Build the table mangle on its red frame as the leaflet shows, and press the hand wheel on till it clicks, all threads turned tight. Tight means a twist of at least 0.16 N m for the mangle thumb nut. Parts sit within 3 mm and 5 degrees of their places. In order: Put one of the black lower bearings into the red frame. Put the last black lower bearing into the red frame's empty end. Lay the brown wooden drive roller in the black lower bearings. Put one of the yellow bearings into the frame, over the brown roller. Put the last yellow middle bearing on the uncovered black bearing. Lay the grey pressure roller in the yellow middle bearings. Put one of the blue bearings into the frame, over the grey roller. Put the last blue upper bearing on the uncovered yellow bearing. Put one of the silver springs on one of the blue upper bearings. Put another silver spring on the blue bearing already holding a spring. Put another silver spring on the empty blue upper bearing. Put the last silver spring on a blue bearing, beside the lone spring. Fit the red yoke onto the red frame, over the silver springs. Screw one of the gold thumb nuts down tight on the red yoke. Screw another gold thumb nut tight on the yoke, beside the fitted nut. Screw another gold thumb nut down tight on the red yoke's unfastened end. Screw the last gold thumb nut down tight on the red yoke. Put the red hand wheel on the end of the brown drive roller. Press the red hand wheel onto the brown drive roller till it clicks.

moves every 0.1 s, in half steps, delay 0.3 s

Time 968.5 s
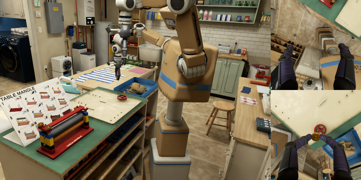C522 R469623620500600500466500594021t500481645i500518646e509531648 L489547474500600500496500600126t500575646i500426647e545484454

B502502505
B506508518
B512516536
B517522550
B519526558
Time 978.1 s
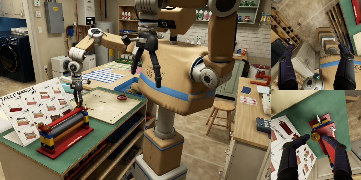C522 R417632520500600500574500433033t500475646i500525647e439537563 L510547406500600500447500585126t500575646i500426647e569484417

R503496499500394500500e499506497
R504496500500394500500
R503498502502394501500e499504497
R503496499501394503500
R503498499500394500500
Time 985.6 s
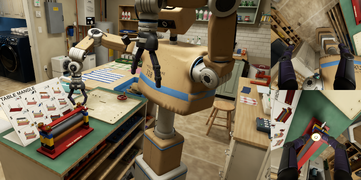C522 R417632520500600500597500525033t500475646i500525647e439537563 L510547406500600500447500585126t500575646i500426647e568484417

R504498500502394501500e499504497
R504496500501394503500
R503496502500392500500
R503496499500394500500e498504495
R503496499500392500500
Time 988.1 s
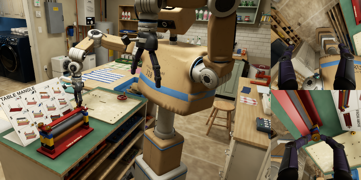C522 R417633520500600500453500588021t500481646i500518646e439539564 L510547406500600500447500585126t500575646i500426647e568484417

R505496498500608500500e499498493
R504496500500606500500
R505496498500606500500e499498493
R504496497500606500500
R504496497500606500500e499502490
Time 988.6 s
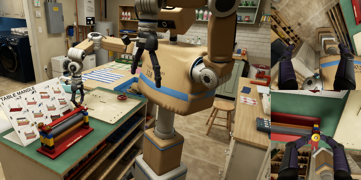C522 R417633520500600500548500588021t500481646i500519646e439542565 L510547406500600500448500585126t500575646i500426647e568484417

R504496497500606500500e499496493
R504496497500608500500
R504496497499608502500e499504497
R503496499499604502500e500496496
R503496499500606500500
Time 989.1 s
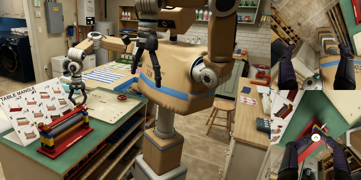C522 R417633520500600500600500498021t500481646i500519646e438542564 L510547406500600500447500585126t500575646i500426647e568484416

R504496497498606499500e500498496
R503496499497606501500
R503496499499606502500e499504497
R503496499500608500500e499500493
R503496499500606500500e499498493
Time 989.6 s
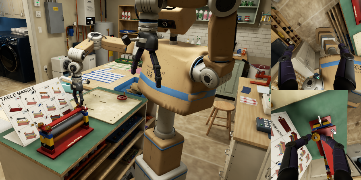C522 R417633520500600500561500421021t500481646i500518646e438542564 L510548406500600500448500585126t500575646i500426647e568484417

R503496499500606500500
R503496499498606499500e500496496
R503496499498606499500
R503496499500606500500
R503496499499600502500
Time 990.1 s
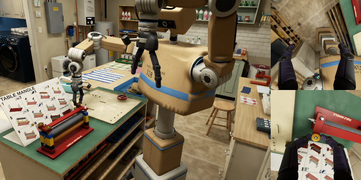C522 R417633520500600500467500406021t500481646i500518646e438543565 L510547406500600500447500585126t500575646i500426647e568484417

R503496499499564502500
R502496501500522500500
hold
hold
R503496499500496500500t500510497i500486495
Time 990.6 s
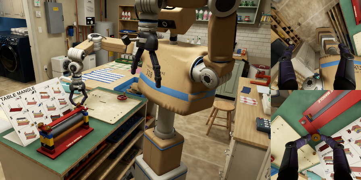C522 R417633520500600500407499463021t500481646i500518646e438544565 L510547406500600500447500585126t500575646i500426647e568484417

R503496499500488500500t500503499i500495499e500490491
R503496499500452500500t500499500i500501500
R504496500501414503500t500497500i500503500
R504496500501396503500t500496500i500505500
R503498502500394500500t500495500i500506500
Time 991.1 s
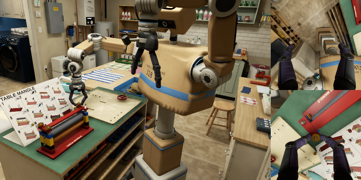C522 R417633520500600500408500461022t500480646i500518647e438544565 L510548406500600500448500585126t500575646i500426647e568484417

R503498499501394498500t500497500i500504500e501484489
R504496500502392501500
R504496500502396501500
R503496499500394500500
R502496501500394500500
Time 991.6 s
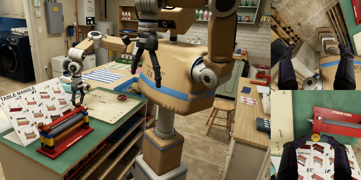C522 R417633520500600500475500403034t500474646i500524647e439540564 L510547406500600500448500585126t500575646i500426647e568484417

R503496499500392500500
R504498500502394501500e498504495
R504498500502396501500
R503498502502392501500
R503496499500394500500e499504497
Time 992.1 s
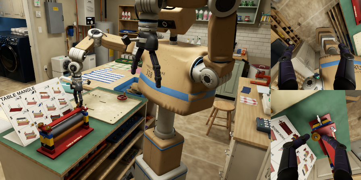C522 R417633520500600500567500426034t500474646i500525647e439537563 L510547406500600500447500585126t500575646i500426647e568484417

R504496500500394500500
R503498502500394500500
R503496499500394500500e498504495
R503496499502396501500
R504498500502394501500e499502497
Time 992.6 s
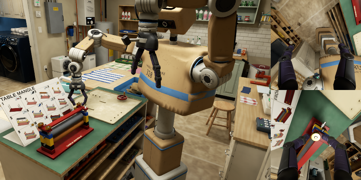C522 R417633520500600500599500516034t500474646i500525647e439538563 L510548406500600500448500585126t500575646i500426647e568484417

R503496499500392500500
R503496502500392500500e499504497
R504496500499394502500
R504498500500394500500e499504497
R503496499500392500500
